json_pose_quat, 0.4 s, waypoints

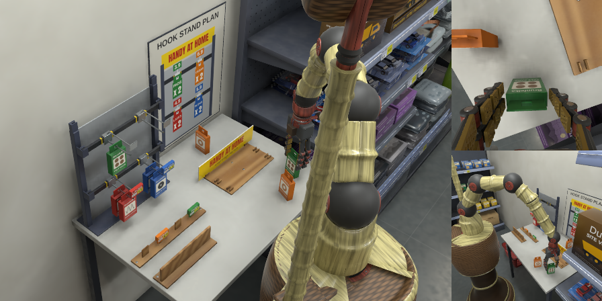R 563 -314 78, 0 0 -100, 100 -3 0, 70. Camera -554 788 1447, 61 -44 -66, -54 -84 6
{"arm": {"position": [0.563, -0.314, 0.078], "rotation": [0.002, -0.717, -0.697, 0.001], "gripper": 0.070}}

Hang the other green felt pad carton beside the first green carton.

{"arm": {"position": [0.563, -0.315, 0.077], "rotation": [0.003, -0.717, -0.697, 0.001], "gripper": 0.055}}
